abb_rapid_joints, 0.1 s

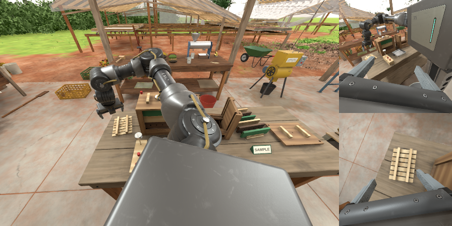R joints 108 57 -116 102 -73 -20 -9, 571 -494 1020, 37 -28 -88, -62 -79 -1, 110. L joints 42 64 -21 132 -48 47 -124, 338 187 1200, -24 -95 -22, -88 30 -36, 110. Torso joints 780. Base. Head -73 41. Camera 74 -80 1485, 22 -73 -65, -96 -28 0
T_ROB_R: MoveAbsJ [108.4,57.1,-115.8,102.1,-73.3,-20.0,-8.5], vmax, fine, tool0;
T_ROB_R: g_MoveTo 110.0;
T_ROB_L: MoveAbsJ [41.8,63.9,-21.2,132.3,-47.9,46.6,-124.2], vmax, fine, tool0;
T_ROB_L: g_MoveTo 110.0;
Set_torso [780.1];
Set_base [0.0,0.0,0.0];
Set_head [-73.5,40.8];

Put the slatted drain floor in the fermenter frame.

T_ROB_R: MoveAbsJ [102.1,53.6,-117.6,90.5,-69.7,-17.9,-4.0], vmax, fine, tool0;
T_ROB_L: MoveAbsJ [41.6,63.9,-21.2,132.3,-47.9,46.5,-124.3], vmax, fine, tool0;
Set_torso [781.0];
Set_base [0.2,0.0,0.0];
